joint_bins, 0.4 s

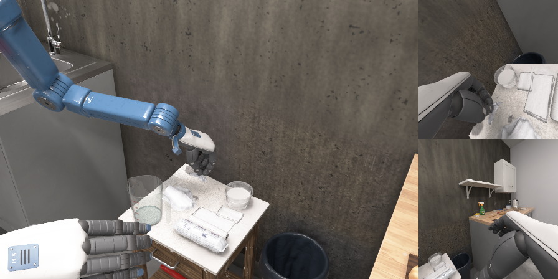R joints 54 44 -76 106 -117 14 -138, 690 48 442, -6 74 -67, 84 39 36, 136, tips 21 -15 175, 30 148 177, 6 149 178, -18 150 173, -40 147 146. L joints -16 25 17 103 -4 -73 50, 472 653 126, -10 5 -99, -54 -84 1, 0, tips 24 -72 173, 29 -90 177, 6 -69 177, -18 -77 173, -39 -81 155. Torso joints 492. Camera 1111 -244 962, -47 70 -53, 83 56 1

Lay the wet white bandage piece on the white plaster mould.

128 128 128 128 128 128 128 255 128 128 128 128 128 128 128 128 128 128 128 128 128 128 128 123 145 121 131 168 125 88 0 128 128 128 128 128 128 128 128 128 128 128 128 128 128 128 128
